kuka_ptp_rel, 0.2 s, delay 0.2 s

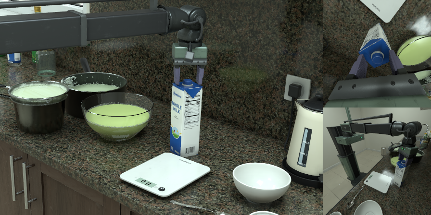R joints 14 228 228 0 -90 117, 880 -205 239, 0 0 -100, -76 65 0, 56. Torso joints 862. Camera -286 -1144 689, 70 63 -34, 67 -74 3

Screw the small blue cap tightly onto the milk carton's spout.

SET_torso({t1 21.1})
